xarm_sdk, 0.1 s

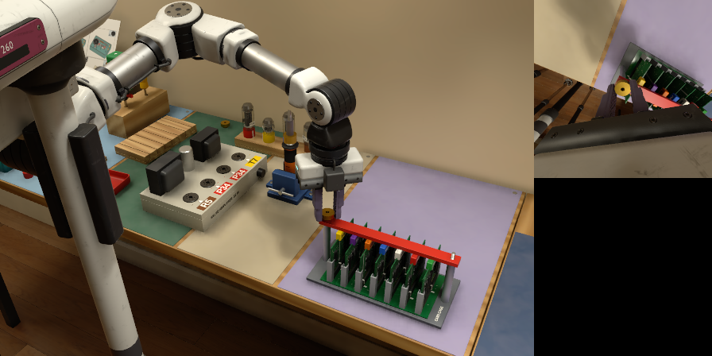R 418 -434 127, 0 0 -100, 43 -90 0, 25. Base. Camera -398 -576 751, 80 25 -55, 27 -96 -4
arm.set_servo_cartesian([417.8, -433.8, 126.7, 179.9, -0.1, 25.4])
arm.set_gripper_position(189)
base.move(0.0, 0.0, 0.0)

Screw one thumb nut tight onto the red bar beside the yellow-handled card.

arm.set_servo_cartesian([418.0, -434.0, 125.7, 179.9, -0.1, -6.6])
arm.set_gripper_position(0)
base.move(0.1, 0.0, 0.0)
